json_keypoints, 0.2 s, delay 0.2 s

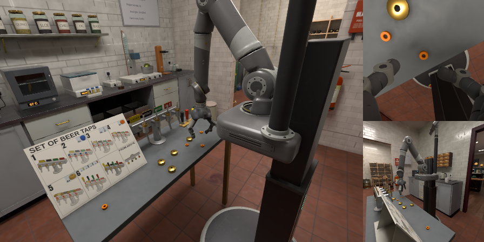R 388 -35 886, 0 -1 -100, -50 -86 1, 61, tips 0 -52 176, 30 125 157, 0 32 161, -30 124 157. Base. Camera -190 668 1392, 66 -62 -42, -70 -71 -6
{"arm": {"points": [388.4, -33.5, 1006.3, 408.4, 0.4, 885.9, 367.4, -69.6, 886.7], "thumb": [0.0, -52.5, 175.9], "index": [30.3, 124.6, 157.1], "middle": [0.0, 32.0, 161.1], "ring": [-30.3, 124.2, 157.3]}, "base": [0.0, 0.0, 0.000]}

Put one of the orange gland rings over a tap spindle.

{"arm": {"points": [379.8, -33.7, 977.7, 394.2, -9.9, 857.7, 366.0, -58.2, 857.8], "thumb": [0.0, -33.5, 157.7], "index": [30.3, 124.5, 157.6], "middle": [0.0, 24.5, 159.8], "ring": [-30.3, 123.7, 157.7]}}
